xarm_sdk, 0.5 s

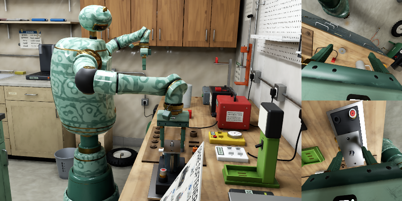R 397 -543 144, 0 0 -100, -99 14 0, 60. L 309 341 310, 0 0 -100, 0 100 0, 110. Base. Camera 276 -1489 542, 4 97 -24, 100 -4 1
right.set_servo_cartesian([397.3, -543.2, 144.2, -179.9, 0.1, -98.1])
right.set_gripper_position(462)
left.set_servo_cartesian([309.2, 340.5, 309.8, 180.0, -0.1, -179.9])
left.set_gripper_position(850)
base.move(0.0, 0.0, 0.0)

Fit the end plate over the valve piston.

right.set_servo_cartesian([397.2, -542.7, 132.7, -179.9, 0.1, -98.2])
right.set_gripper_position(385)
left.set_servo_cartesian([309.1, 340.9, 309.7, 180.0, 0.0, -179.9])
base.move(0.0, -0.2, 0.0)
